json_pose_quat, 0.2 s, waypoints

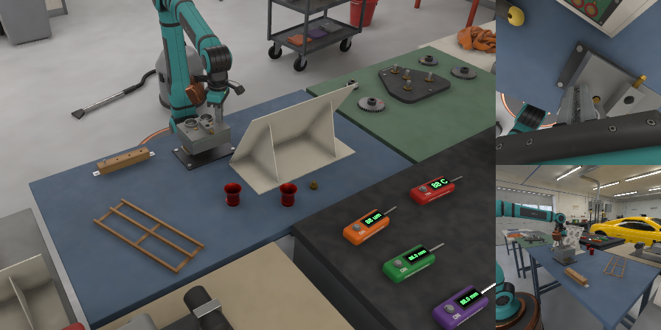R 511 117 126, 0 0 -100, 91 -40 0, 7. Base. Camera 1912 -6 1030, -77 12 -62, 16 99 0
{"arm": {"position": [0.511, 0.117, 0.126], "rotation": [0.002, 0.838, 0.546, -0.001], "gripper": 0.007}, "base": [0.000, 0.000, 0.000]}

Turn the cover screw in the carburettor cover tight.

{"arm": {"position": [0.511, 0.116, 0.126], "rotation": [0.002, 0.839, 0.545, -0.001], "gripper": 0.019}, "base": [0.000, -0.001, 0.000]}
